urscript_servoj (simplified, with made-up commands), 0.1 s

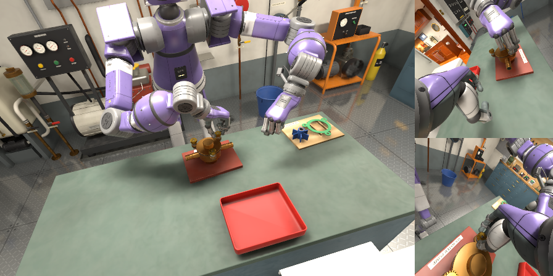R joints 72 19 -52 107 -104 88 143, 385 51 114, 0 -1 -100, -29 96 -1, 19, tips 15 29 125, 24 64 126, 6 62 126, -10 40 66. L joints 83 68 -64 106 98 -57 -35, 471 224 122, 0 0 -100, -42 91 0, 16, tips 17 -25 106, 17 -68 107, 6 -44 75, -10 -40 66. Torso joints 432. Base. Camera 952 -94 607, -74 14 -66, 28 95 -12
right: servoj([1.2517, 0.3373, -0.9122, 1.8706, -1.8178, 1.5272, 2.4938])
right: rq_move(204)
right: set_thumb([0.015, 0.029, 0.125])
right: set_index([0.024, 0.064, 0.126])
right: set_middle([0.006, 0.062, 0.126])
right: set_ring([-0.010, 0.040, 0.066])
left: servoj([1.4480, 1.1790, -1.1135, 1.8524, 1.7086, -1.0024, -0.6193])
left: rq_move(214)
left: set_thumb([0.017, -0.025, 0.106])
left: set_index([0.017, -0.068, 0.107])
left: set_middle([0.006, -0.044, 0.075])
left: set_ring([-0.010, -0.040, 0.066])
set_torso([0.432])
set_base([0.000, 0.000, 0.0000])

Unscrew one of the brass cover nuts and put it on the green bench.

right: servoj([1.2513, 0.3387, -0.9122, 1.8717, -1.8175, 1.5283, 2.4933])
right: rq_move(249)
right: set_thumb([0.016, 0.046, 0.119])
right: set_index([0.023, 0.057, 0.123])
right: set_middle([0.006, 0.057, 0.123])
right: set_ring([-0.010, 0.040, 0.064])
left: rq_move(213)
left: set_index([0.017, -0.068, 0.108])
left: set_ring([-0.010, -0.040, 0.067])
set_base([0.000, 0.000, -0.0001])
